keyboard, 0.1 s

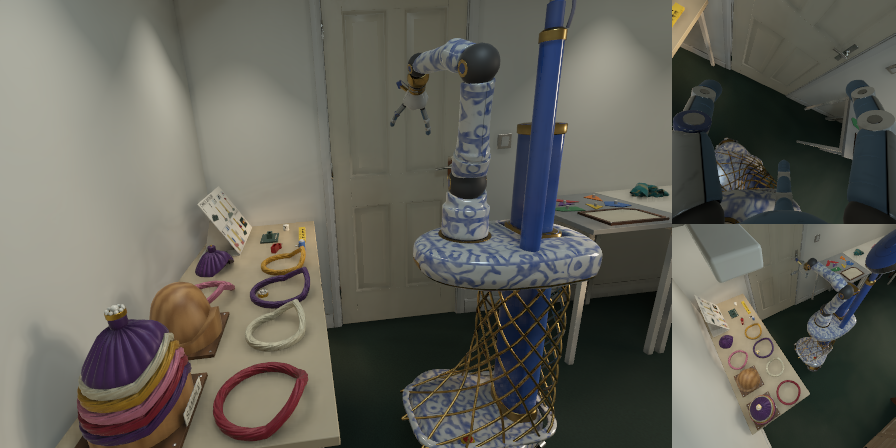R 301 45 1426, 7 71 70, 100 -10 -1, 142, tips 0 -82 147, 71 41 147, -71 41 147. Base. Camera 610, -2 30 95, 100 7 0

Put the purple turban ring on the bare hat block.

> a13 f14 w13 q7 l4
